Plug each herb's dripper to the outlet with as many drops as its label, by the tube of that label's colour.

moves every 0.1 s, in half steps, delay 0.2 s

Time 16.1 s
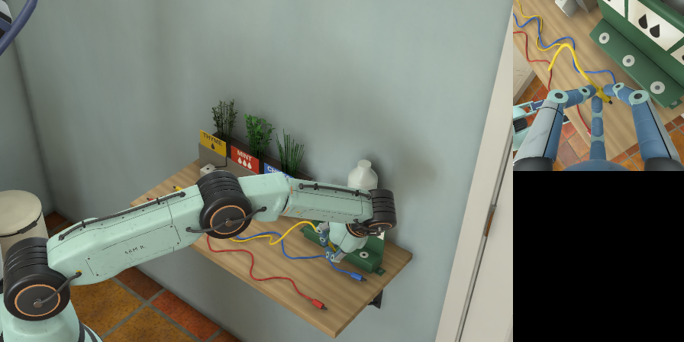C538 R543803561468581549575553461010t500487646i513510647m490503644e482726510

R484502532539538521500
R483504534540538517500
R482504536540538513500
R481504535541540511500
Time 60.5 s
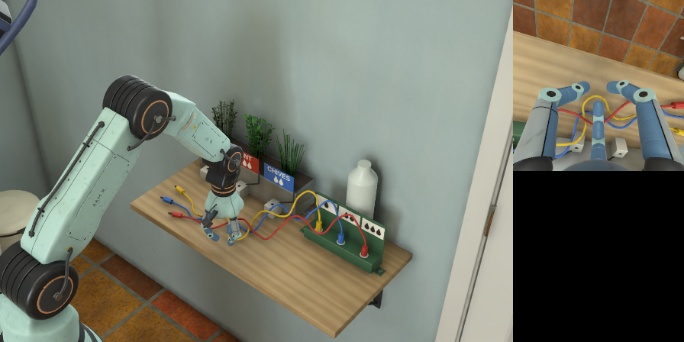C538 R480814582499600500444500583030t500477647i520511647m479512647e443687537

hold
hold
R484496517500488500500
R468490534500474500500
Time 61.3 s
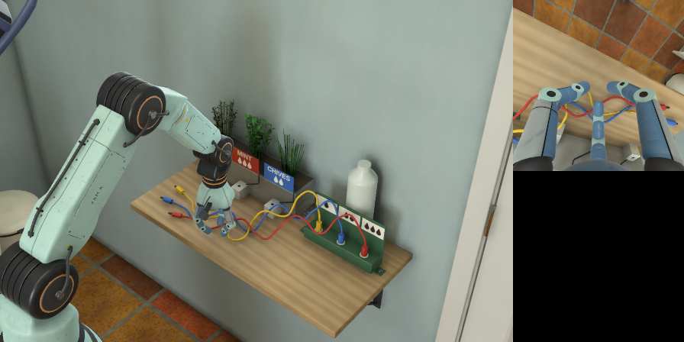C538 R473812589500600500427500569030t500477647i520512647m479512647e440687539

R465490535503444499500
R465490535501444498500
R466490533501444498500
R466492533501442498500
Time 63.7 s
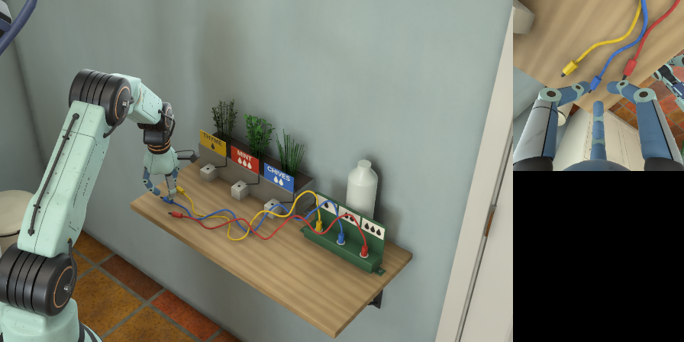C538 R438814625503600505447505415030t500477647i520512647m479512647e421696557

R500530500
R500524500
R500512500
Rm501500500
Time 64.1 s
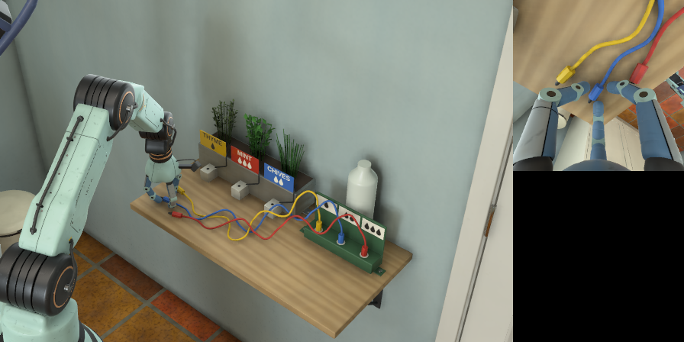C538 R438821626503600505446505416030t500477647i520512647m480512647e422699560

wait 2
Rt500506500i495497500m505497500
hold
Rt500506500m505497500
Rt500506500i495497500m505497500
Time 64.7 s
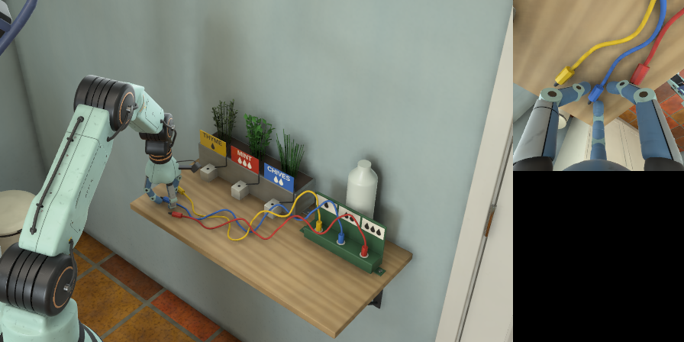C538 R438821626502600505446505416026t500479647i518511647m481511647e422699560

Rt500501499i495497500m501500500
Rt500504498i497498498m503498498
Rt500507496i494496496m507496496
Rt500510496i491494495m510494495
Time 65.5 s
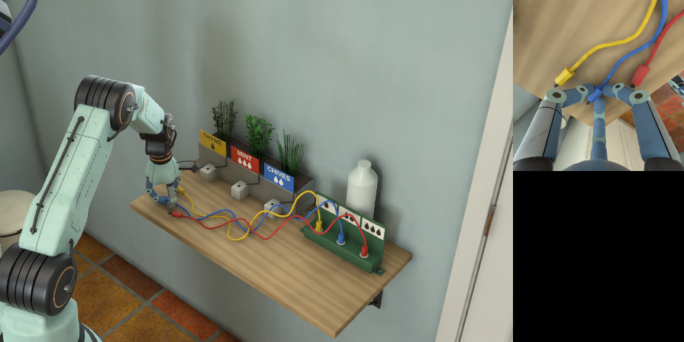C538 R439821626503600505446505416014t500483647i513509646m489508645e422700560

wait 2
Ri494492496m502494498
hold
R498500499
R498498499
R498492499t500508497i494496497m504497498
R498484499t500507497i496496498m503498498
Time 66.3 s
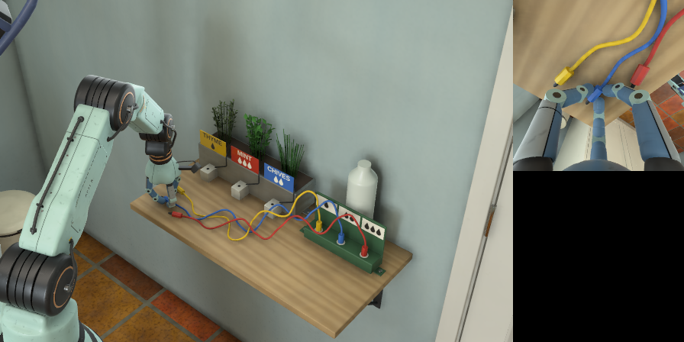C538 R438821625503600505446505416014t500483647i512508645m488508645e422699560

R499476497
R499470497
R497466497
R497462497
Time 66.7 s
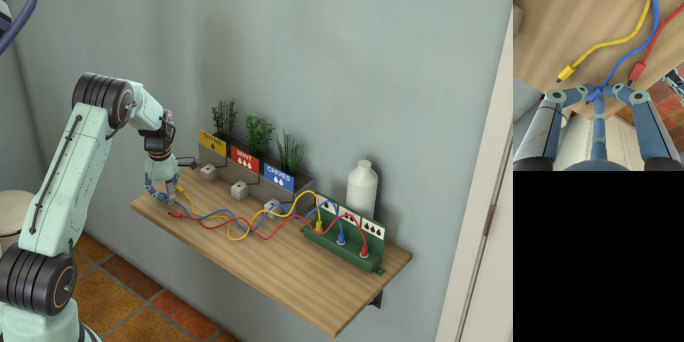C538 R438817625503600505446506416014t500483647i512509646m489508645e421697559

R497468497
hold
hold
R502500501
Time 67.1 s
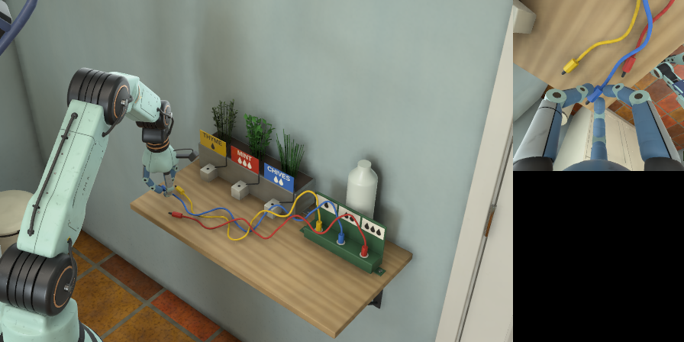C538 R438810624503600505446506416014t500483647i512509646m489508645e420693556

hold
R500500500
R503500499t500508497i494495497m504496498
R524492495496494494500t500509496i493494496m505495497
R545484491490488487500
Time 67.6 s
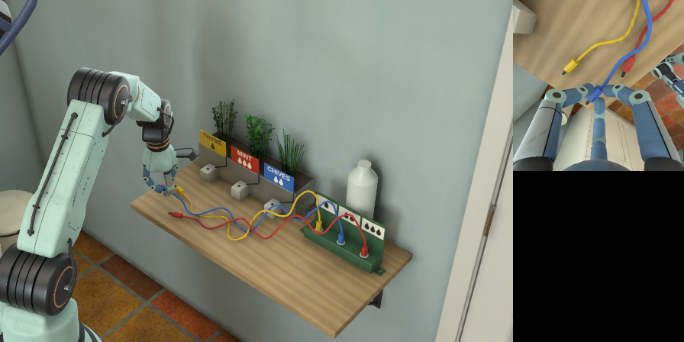C538 R438810624503600505446505416014t500483647i512509646m489508645e421693555

R556480487483482478500
R558480486478476469500
R557480488477472462500t500510495i492493495m506495496
R557482489479470458500t500511495i491492495m507494496
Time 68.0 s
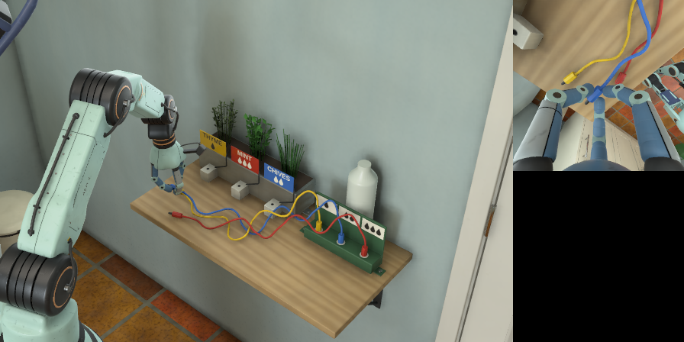C538 R446807622511599499454504411013t500483647i511509645m489508644e421693555

R557484488481468457500t500512494i490491493m509493495
R558486486482468455500i490491494
R558492486485468454500
R558496486487468453500
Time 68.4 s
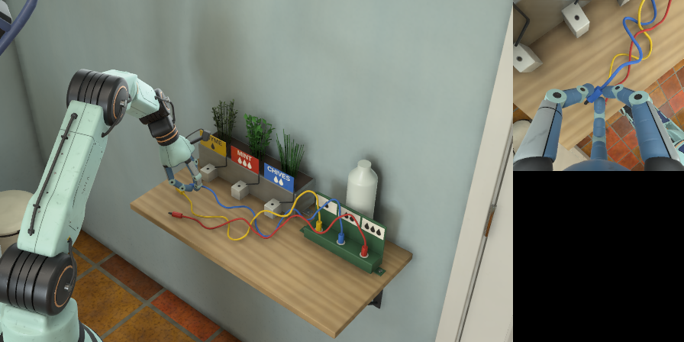C538 R460803619540591489476499403012t500484647i510510645m491508644e419695557

R559498484492468453500
R559500484494468454500
R559504484496466453500
R559506484501466452500
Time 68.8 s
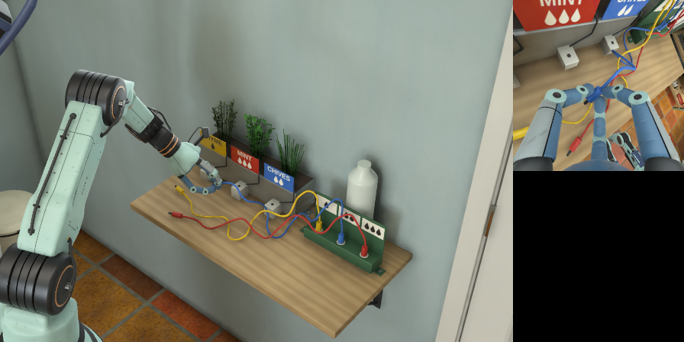C538 R475801615573568496501493400011t500484647i510509645m492507643e419696558

R562506483503468451500
R562508483505468452500
R562508483509468454500
R561508485510468456500
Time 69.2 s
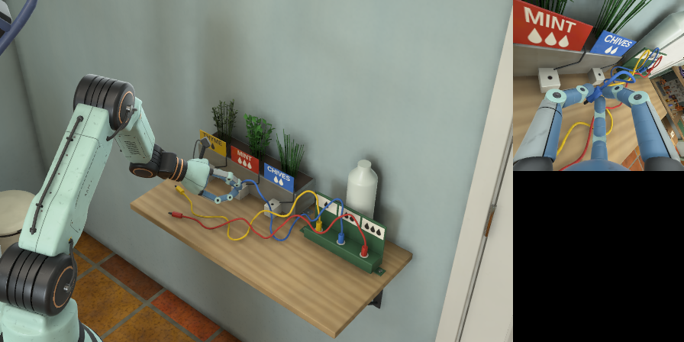C538 R489801612591539516522489403011t500484647i510509645m492507643e425702560

R566510489510470461500
R565512495511476470500
R555516504508486482500
R541518511504494491500
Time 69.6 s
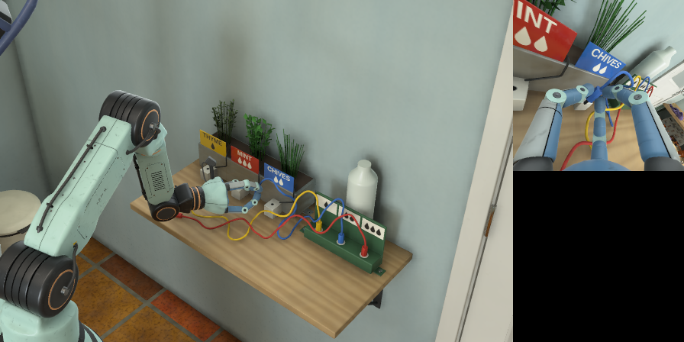C538 R501802610593512536537487408011t500484647i510509645m492507643e435712561

R522512509t500511495i493492495m504495497
Rt500510496i494493496m503496498
Rt500509496i495493497m502496499
hold
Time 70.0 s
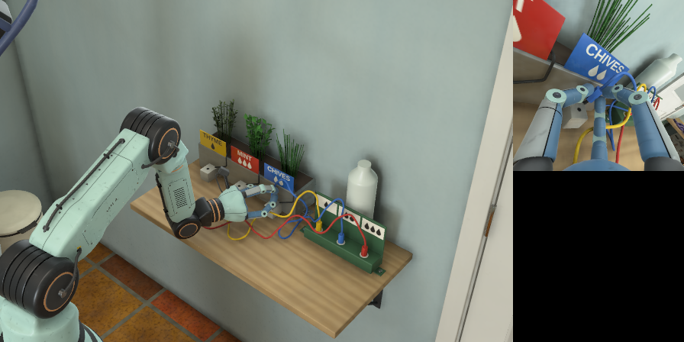C538 R510805611591503542542486410011t500484647i510509645m492507643e443720560

Rt500510496
R497502501496500498500
R495508502490500498500
R493512501486498496500
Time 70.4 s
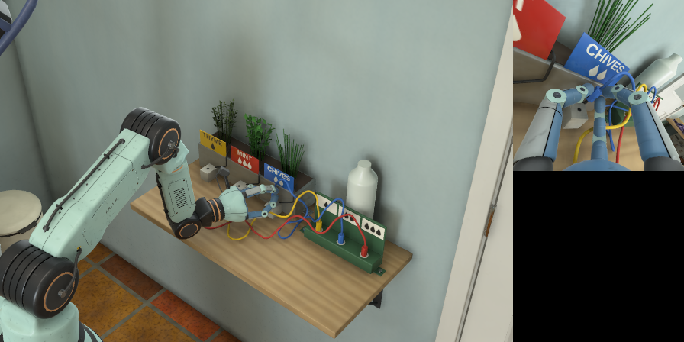C538 R510805611591503542542486410012t500483647i510509645m492508644e443720560

R493512501486498496500
R497512501490500498500
R504510502
R506508501
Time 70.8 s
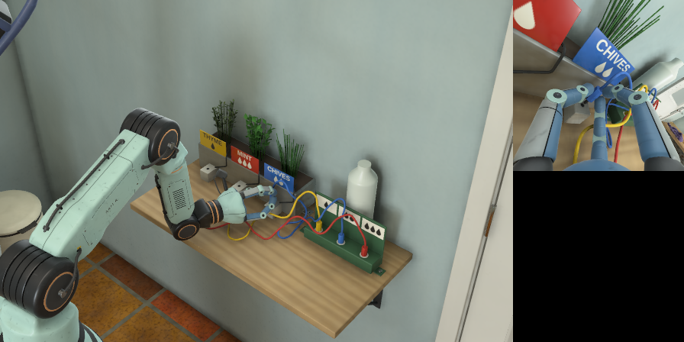C538 R509807612590504543543478412012t500483647i510510645m492508644e443721561

R506508501
R504508500
R500508500
R500512500t500511495i493492495m504495497
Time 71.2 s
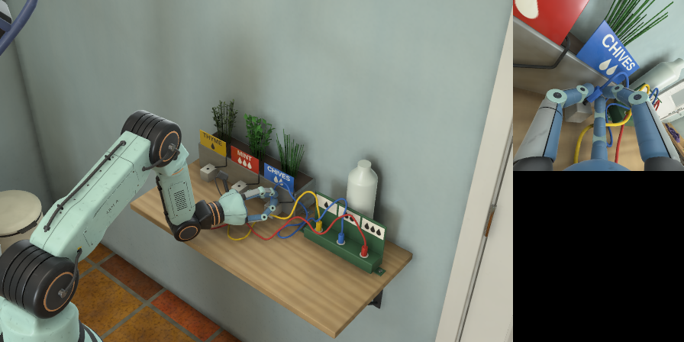C538 R510809612590505542542476413012t500483647i510510646m492508644e443723561

R500516500t500512495i491491495m505494497
R501516498t500513494i489491493m506493496
Ri488490493
Rt500514494
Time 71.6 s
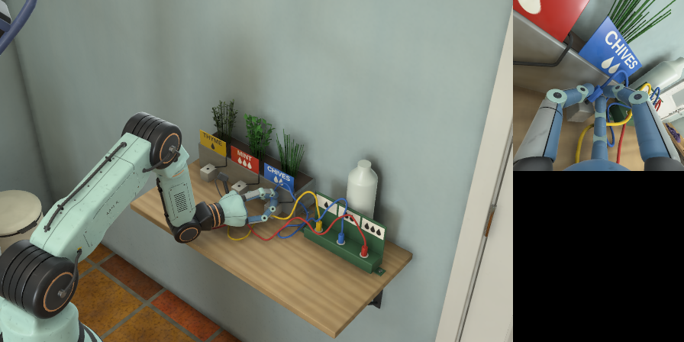C538 R510810612590504542542476412012t500484647i512510646m494508643e443724562

hold
hold
R499514497t500525486i474482480m517485485
R499518497t500537473i461474460m530478467
R498522495t500542466i457472450m534475458
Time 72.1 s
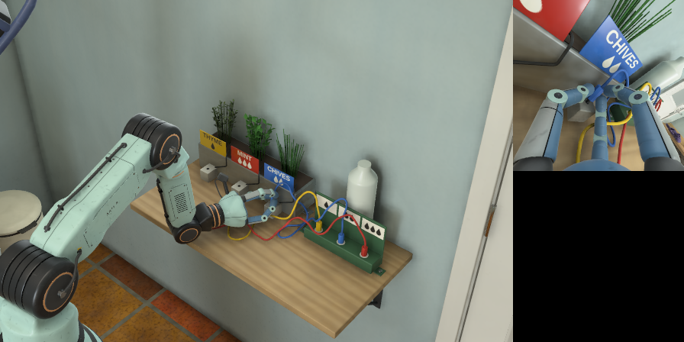C538 R510811612590504543542477412011t500484647i512510647m495508643e443725562

R500522496i462473453m533474458
R501526494t500541466
R501530494m532474458
R501534494
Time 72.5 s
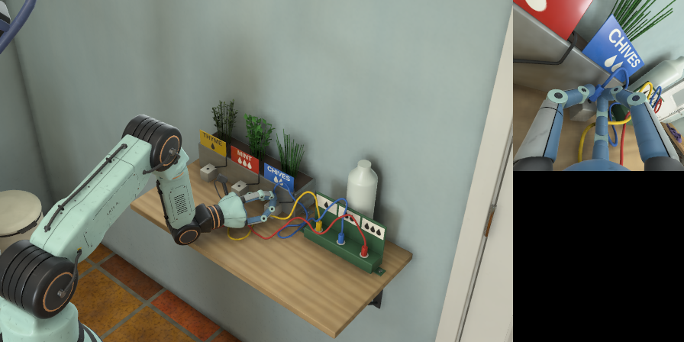C538 R509812612590503543542477412007t500486646i507509644m498509642e443727562

R501538492
R503536493t500540467
Rt500539469
R509524495
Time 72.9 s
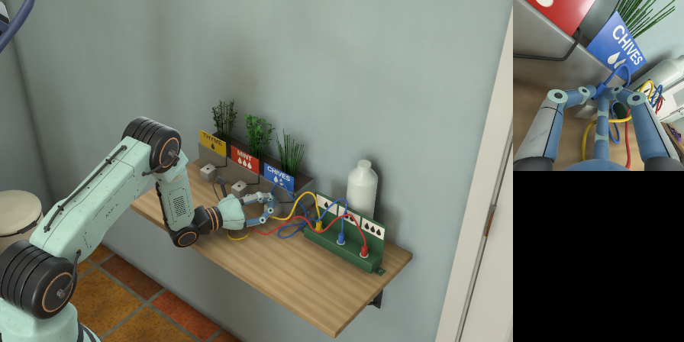C538 R508813612590503543542477412007t500488645i508510645m499510642e443728563

R509516495
R509508495
R510502496
R510500496t500538470
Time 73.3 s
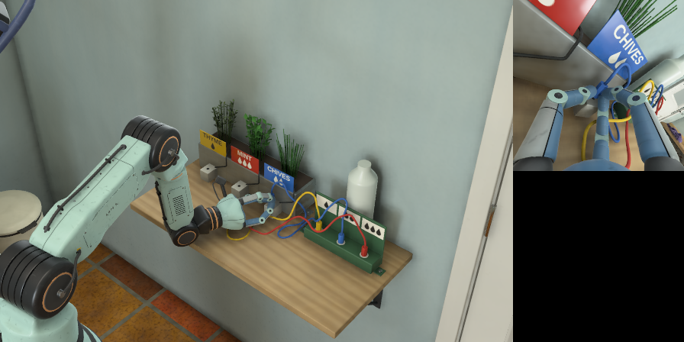C538 R508813612590504543543477413007t500488645i507510645m499510642e443727562

Rm532473457
hold
hold
R509506495
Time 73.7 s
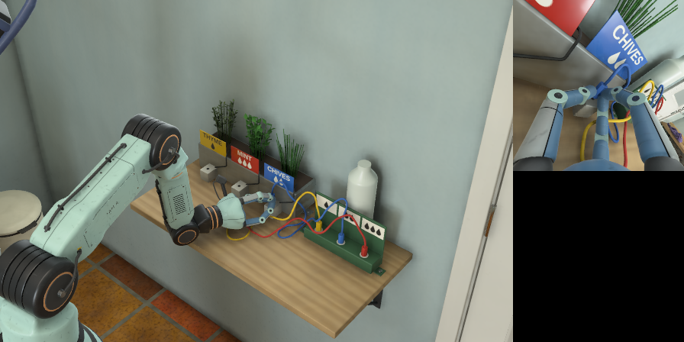C538 R508813612590505543543477413006t500488645i507510645m498510643e443726562

R511510494
R511514494
R511520494
R511524494
R511528494
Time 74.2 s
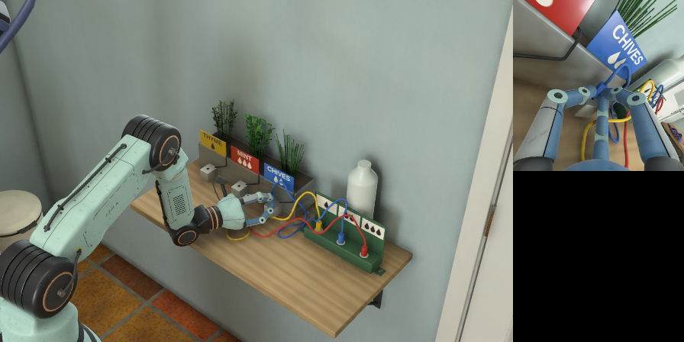C538 R508813612590504543543477413007t500488645i507510645m498510643e443727562

R511532494i462472452
R511536494
R511540494
R511542494t500536471i462472454m530473459
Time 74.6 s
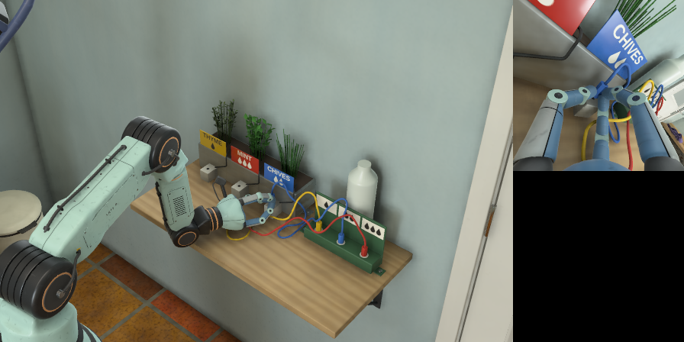C538 R508813612590503543543477413007t500488645i508510645m499510642e443728562

R513546495t500533476i464474460m527475465
R513548495t500528481i466475465m523476470
Rt500525485i469477471m520478476
R515544496t500522488i472479476m516481481
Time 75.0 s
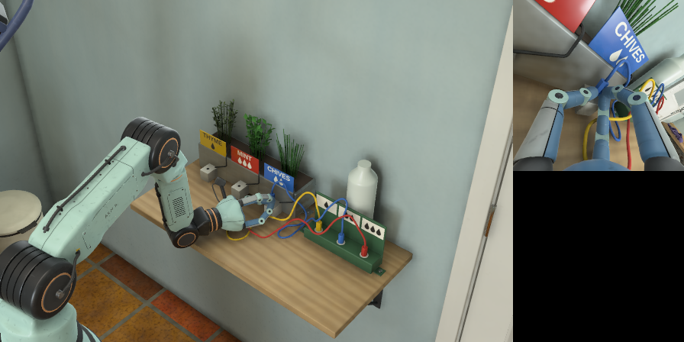C538 R508814612590504543543477413006t500490643i509510645m501510642e443728563

R507506505500500500500t500518491i475482481m511483486
R508506506t500514493i479484485m507486490
Rt500511495i485487489m504489494
Rt500506497i490490493m499492498
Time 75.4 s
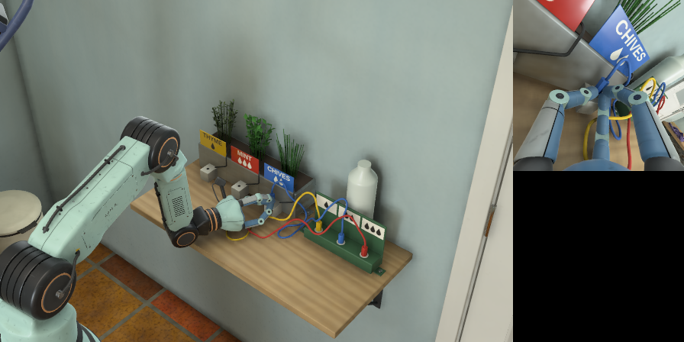C538 R508814612590506543543478413005t500491644i510510646m500509642e443727562

Rt500502500i495493497m494495501
R509508504i496493498
R507508503i495493497
R505508504i495493497
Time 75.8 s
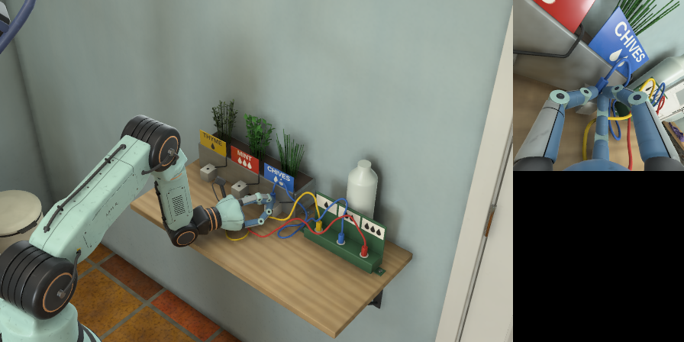C538 R508814612590506543543477413005t500490644i510510646m499508642e443727562

R505506504
Ri496494497m495496502
R506504502t500499500i499496498m492498503
Rt500493501i505499500m487501504
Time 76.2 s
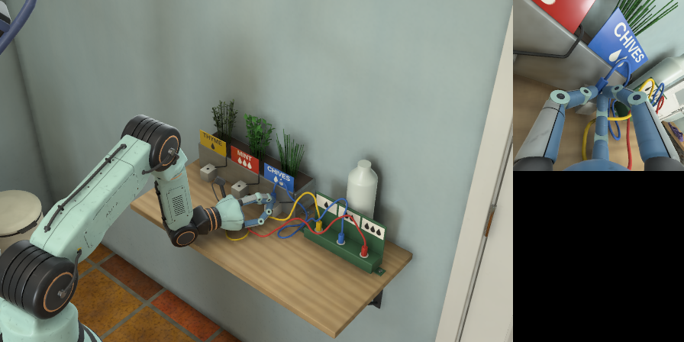C538 R508814612590505543543477413005t500490645i510510646m498508642e443727563

R505502504t500490502i508501501m486505505
R505500504t500490502m484505505
R505498504i506500501m482506506
R507496505499500502500t500498500i504499500m481505506
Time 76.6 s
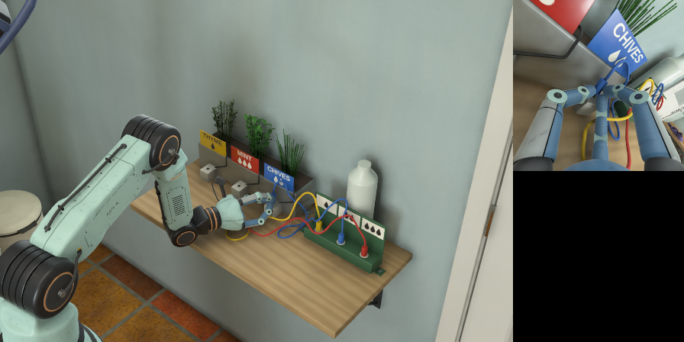C538 R508813612590505543543477413014t500483646i514511646m496509642e443726562

R507492505496498505500i503498500m481504506
R507490503492496509500m481503506
R507490503484496517500i500499500m483501505
R507490503477496523500m484499503
